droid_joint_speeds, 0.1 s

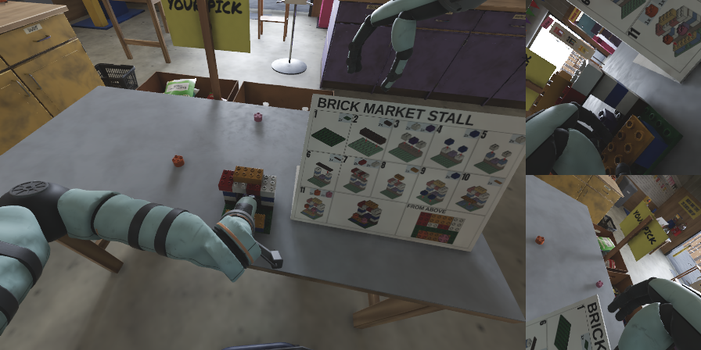R joints 89 68 -27 107 126 -120 73, 520 -199 1122, 0 0 -100, 91 42 0, 52, tips 13 7 104, 18 71 105, 3 71 105. L joints 81 34 -81 126 62 -121 133, 449 6 811, 21 6 -98, -96 21 -19, 17, tips 14 -19 91, 14 -58 91, 5 -38 54. Torso joints 163. Base. Camera 201 -8 1271, 64 -6 -77, -7 -100 2

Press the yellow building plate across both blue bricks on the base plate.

[0.00, 0.00, 0.00, 0.00, 0.00, 0.00, -0.01, 0.36, 0.000, 0.000, 0.000, 0.000, 0.000, 0.000, 0.000, 0.000, 0.000, -0.01, 0.02, 0.03, -0.05, -0.01, 0.20, -0.13, 0.98, 0.000, 0.000, 0.000, 0.000, 0.000, 0.000, 0.000, 0.000, 0.000, 0.000, 0.000, 0.000, 0.00]
